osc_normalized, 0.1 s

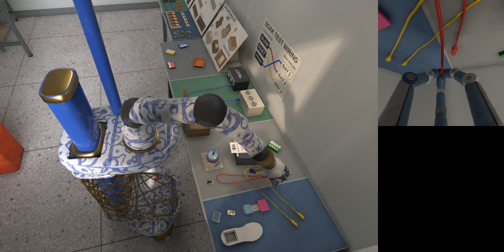R 681 -167 884, 62 -8 -78, 51 80 32, 3, tips 0 -13 145, 10 7 146, -3 2 141. Base. Camera 208 -567 1808, 6 60 -80, 100 -5 4

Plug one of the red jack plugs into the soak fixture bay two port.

[0.012, 0.119, 0.070, 0.000, -0.014, 0.036, 1.00, 0.000, 0.000, 0.000, 0.000, 0.000, 0.000, 0.000, 0.000, 0.000, 0.000, 0.000, 0.000]
